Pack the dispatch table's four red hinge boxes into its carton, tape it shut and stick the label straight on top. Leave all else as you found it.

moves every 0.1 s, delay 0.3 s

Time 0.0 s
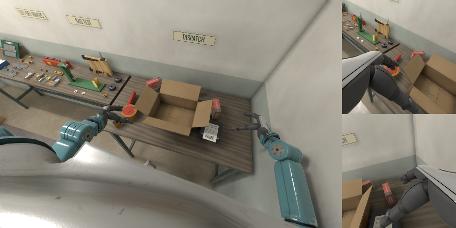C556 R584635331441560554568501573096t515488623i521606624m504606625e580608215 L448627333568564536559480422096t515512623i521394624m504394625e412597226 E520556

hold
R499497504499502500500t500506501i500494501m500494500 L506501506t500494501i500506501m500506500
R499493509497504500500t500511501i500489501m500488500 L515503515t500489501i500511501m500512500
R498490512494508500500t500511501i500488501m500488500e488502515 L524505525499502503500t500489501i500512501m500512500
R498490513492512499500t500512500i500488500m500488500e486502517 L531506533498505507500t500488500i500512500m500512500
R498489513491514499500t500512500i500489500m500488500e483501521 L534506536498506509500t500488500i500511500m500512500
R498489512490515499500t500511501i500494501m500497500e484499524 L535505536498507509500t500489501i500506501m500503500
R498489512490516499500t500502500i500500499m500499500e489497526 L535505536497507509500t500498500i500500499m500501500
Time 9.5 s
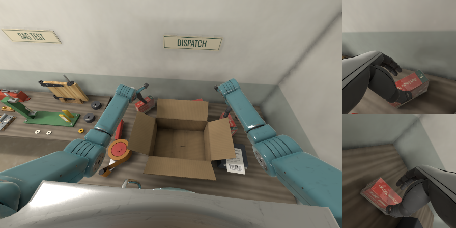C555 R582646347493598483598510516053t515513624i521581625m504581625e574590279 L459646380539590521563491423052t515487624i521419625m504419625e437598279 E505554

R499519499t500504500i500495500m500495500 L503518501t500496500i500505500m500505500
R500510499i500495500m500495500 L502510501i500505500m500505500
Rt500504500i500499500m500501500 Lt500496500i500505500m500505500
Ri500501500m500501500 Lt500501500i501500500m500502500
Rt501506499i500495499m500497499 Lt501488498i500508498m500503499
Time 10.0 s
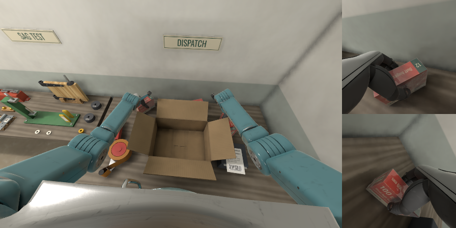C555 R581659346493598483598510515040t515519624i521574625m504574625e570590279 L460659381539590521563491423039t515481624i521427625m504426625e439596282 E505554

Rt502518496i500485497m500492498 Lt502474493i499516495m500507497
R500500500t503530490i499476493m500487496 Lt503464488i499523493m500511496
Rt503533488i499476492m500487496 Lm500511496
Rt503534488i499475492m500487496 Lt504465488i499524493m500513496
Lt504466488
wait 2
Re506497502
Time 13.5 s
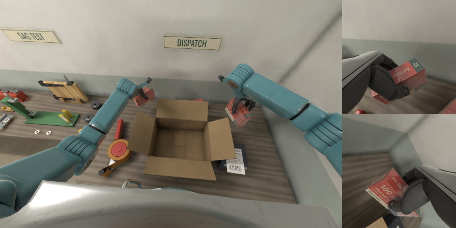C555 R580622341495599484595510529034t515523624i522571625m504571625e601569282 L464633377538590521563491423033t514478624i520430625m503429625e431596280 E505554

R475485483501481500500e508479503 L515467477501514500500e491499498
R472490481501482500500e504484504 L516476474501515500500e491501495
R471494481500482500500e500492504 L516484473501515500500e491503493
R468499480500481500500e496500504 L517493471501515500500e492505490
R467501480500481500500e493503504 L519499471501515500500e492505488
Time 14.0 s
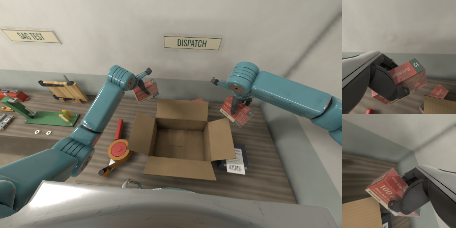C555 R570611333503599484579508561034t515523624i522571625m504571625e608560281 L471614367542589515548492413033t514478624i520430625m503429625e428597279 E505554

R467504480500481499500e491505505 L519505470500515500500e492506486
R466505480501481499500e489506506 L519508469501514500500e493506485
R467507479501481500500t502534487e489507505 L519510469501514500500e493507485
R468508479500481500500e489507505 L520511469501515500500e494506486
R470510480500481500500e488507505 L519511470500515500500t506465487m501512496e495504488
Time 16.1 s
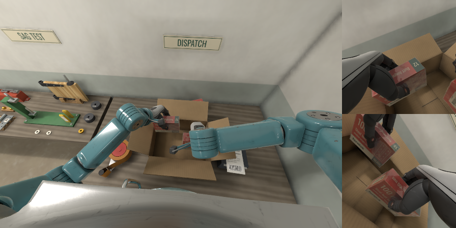C555 R528628306514599493509505599033t515523624i522571625m504571625e591572286 L497629328543590491490495401033t514478624i520430625m504429625e422605259 E505554

R500529499e495512494 L499530499
R500524499e496509495 L500525499
R500520499e496508496 L500520499
R500513500e497505497 L499513500
R499508499e498503498 L499508499
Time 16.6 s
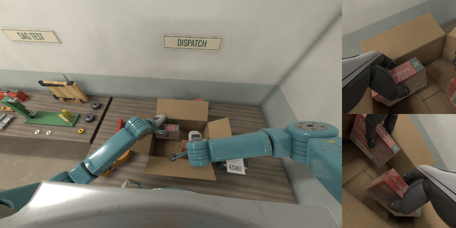C555 R528647306515599493509505599033t515523624i522571625m504572625e589579282 L497648328539592492489496401033t514478624i520430625m504429625e424607255 E505554

R499503500e498502499 L499504499t507465487
R500501499e499501499 L499502499
R500499499
hold
hold
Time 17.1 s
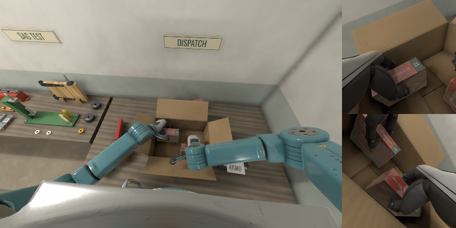C555 R528656305515599493509505599033t515523624i522571625m504571625e588582281 L497656328539592492489496401033t514478624i520430625m504429625e425607254 E505554

R500496500 L499496500
hold
hold
hold
hold
hold
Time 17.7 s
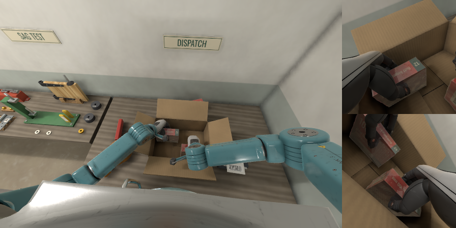C555 R528656305515599493509505599033t515523624i522571625m504571625e588582280 L497657328539592492489496401033t516478624i521429626m504429625e425607254 E505554

R500496499
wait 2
Lt504465487
R500500500t501531489i498479493m501489497 L500500499t504469490i500522493m500510497
Rt500515497i499490498m501495499 Lt502485497i500510498m500505499
R499499499t501500500i501500500m500501500 Lt501500500i500499500m500499500
Rt500499500i501501500 Lt500501500
Rt500499500i501502500m499502500 Lt500501500i500498500m500498500
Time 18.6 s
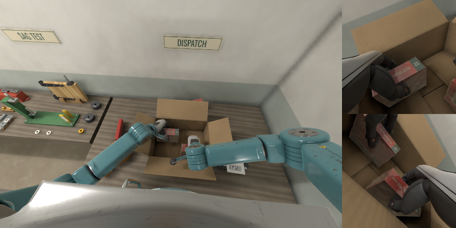C555 R528657306515599493509505599034t515523624i521571625m504571625e588582280 L497657328539592492489496401033t515478624i521430626m504429625e425607254 E505554

Rt500499500i500502500m500502500 Lt500501500i500498500m500498500
Rt500498500i500504500m500504500 Lt500503500i500496500m500496500
Rt500491499i500509500m500509500 Lt500509500i500492500m500491500
Li500492500m500491500
Rt500494500 Lt500506500m500494500
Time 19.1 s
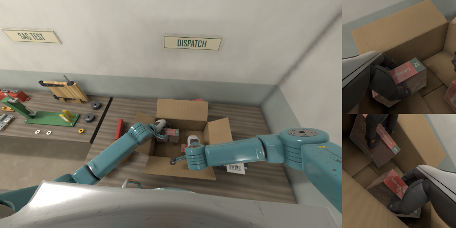C555 R528656306515599494509505599040t515519625i522573625m504574625e588582281 L497657328539592492489496401040t515481625i521426626m504426625e425607254 E505554

Ri499502500 Lt500502500
Rm501500500 Lm500497500
hold
Lt500499500m501496500
hold
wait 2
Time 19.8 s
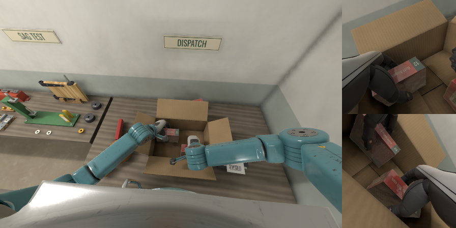C555 R528656306515599493509505599057t515511624i521582625m504582625e588582281 L497657328539592492489496401056t515489625i521418626m504419625e425607254 E505554

R500489501t500501500 Lm500496500
R500473502
R500460506e508483510
R501453511e508477513
R503453521500499500500e508474513 L499492502m500497499
R505458531500499501500e510474511 L498483502
R507464538501497506500e518474505 L497472502
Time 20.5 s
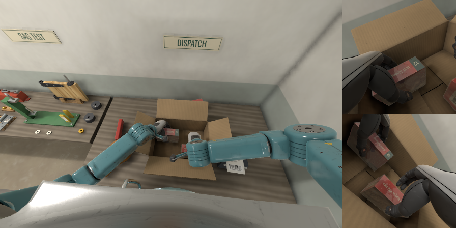C555 R528646307514599494509505599056t515511624i521582625m504582625e590578283 L497657328539592492489496401056t515489625i521418626m504417626e425607254 E505554

R509470542502494512500e528475497 L495464503
R511473543502492515500 L493459504
R511473543502491516500 L492460502m500500501
R510473542503491517500 L490461503m500502501
R509474541503491517500 L488462505
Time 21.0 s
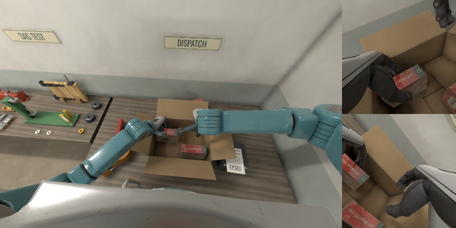C555 R530625323506600495504504600056t515511624i521582625m504582625e599565287 L496646328539592492489496401057t515489625i521418626m504416625e423606255 E505554

R509476540503491517500 L487462507m500502500
R509476540503491517500e508486498 L486463510
R509476541502492516500 L486465513
R508476541502492515500 L487467517
R507477536502495511500 L487467520
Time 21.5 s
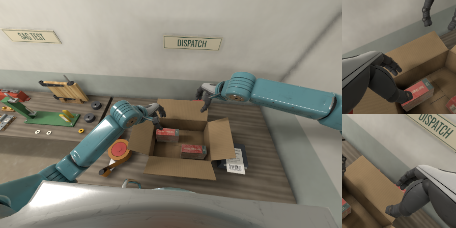C555 R534611346476597498486499599056t515511624i521582625m504582625e610556282 L490625330539592492489496401056t515489625i521418626m504417626e418603261 E505554

R506480530502498505500 L487467520
R503487518 L487468519
R500494507 L487469518
L488472514
L491478510
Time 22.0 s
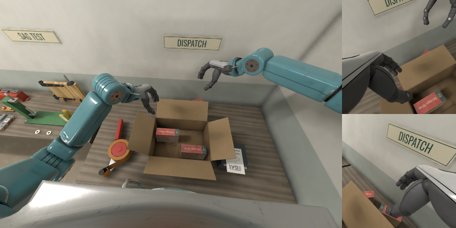C555 R538598366456590497476491597056t515511624i521582625m504582625e607551285 L483607339539592492489496401056t515489625i521418626m504417625e415596273 E505554

L494487506
hold
hold
hold
hold
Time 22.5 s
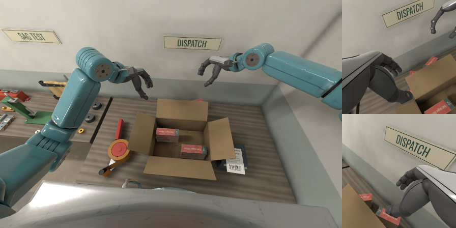C555 R538597368456590497476491597056t515511624i521582625m504582625e606551286 L477594346539592492489496401056t515489625i521418626m504417625e414590281 E505554

hold
R500504500e500509499 L500503500e499503501
R500511500e498525498 L500510500e499510501
R500519501e497539498 L500519501e500518501
R500525501e496544498 L500525501e500523500
R500527500e496544498 L500527500e500525499
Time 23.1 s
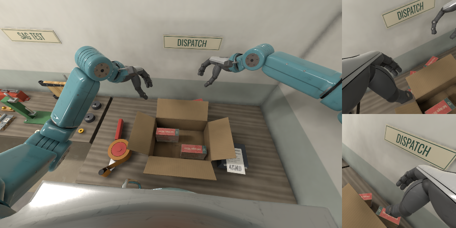C555 R538597368456590497476491597056t515511624i521582625m504582625e606551286 L477594346539592492489496401056t515489625i521418626m504417625e414589281 E505554

R500524500e496539499 L500524500e500524500
R500520500e497534500 L500520500e500522502
R500519500e497532500 L500519500e500521503
R500519500e497533500 L500519500e500521503
R500515500e496532501 L500515500e500520505
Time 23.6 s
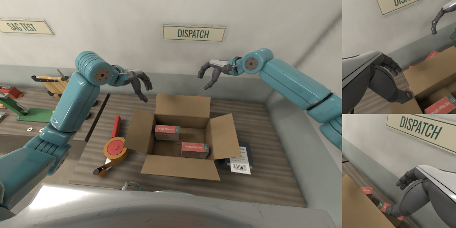C555 R538599366456590497476491597056t515511624i521582625m504582625e604562283 L477596344539592492489496401056t515489625i521418626m504417625e414590279 E505554

Re496524500 Le500513505
hold
hold
hold
hold
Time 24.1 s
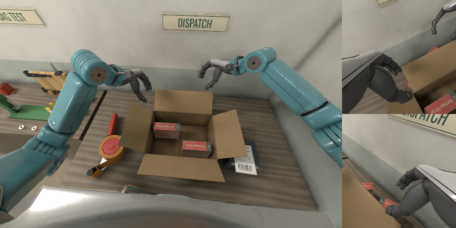C555 R538597363456590497476491597056t515511624i521582625m504582625e602569280 L477594341539592492489496401056t515489625i521418626m504417625e413591278 E505554

R502500511t500498500i500502500m500502500
R503502521
R504516524500501500500
R504533521 L500500500
R502544513
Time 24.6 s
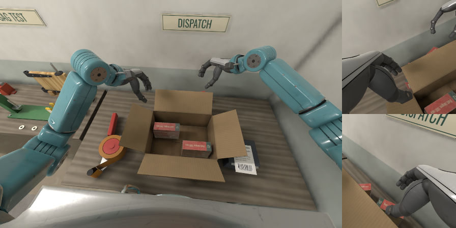C555 R538597366456590497476491597057t515511624i521583625m504583625e601569281 L477594341539592492489496401056t515489625i521418626m504417625e413591278 E505554

R500546505
R498540500
R496530498
R497516499
R499505500
